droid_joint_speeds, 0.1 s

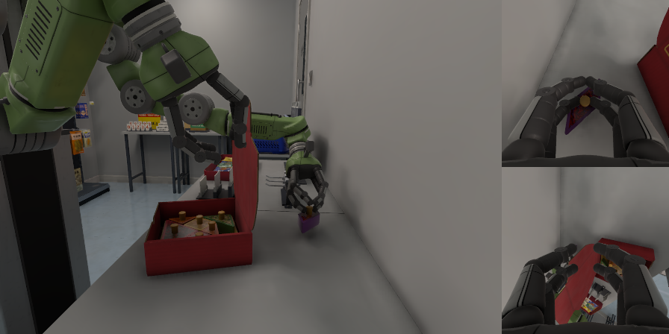R joints 16 -11 78 68 94 -152 -141, 540 -210 1029, 37 38 -85, -80 -33 -50, 24, tips 18 -20 146, 18 20 147, -18 20 147, -18 -20 146. L joints 6 27 40 19 78 -95 32, 676 73 843, 21 -73 -66, -96 -27 0, 0, tips 18 7 146, 18 -7 146, -18 -14 147, -18 14 147. Torso joints 667. Base. Camera 654 -579 1083, -19 96 -23, 98 20 1

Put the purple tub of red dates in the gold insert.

[0.00, 0.01, -0.01, 0.00, 0.00, 0.00, 0.00, 0.81, 0.000, 0.000, 0.000, 0.000, 0.000, 0.000, 0.000, 0.000, 0.000, 0.000, 0.000, 0.000, 0.07, -0.08, 0.06, 0.08, -0.26, 0.45, 0.26, 1.00, 0.000, 0.000, 0.000, 0.000, 0.000, 0.000, 0.000, 0.000, 0.000, 0.000, 0.000, 0.000, 0.000, 0.000, 0.000, 0.00]
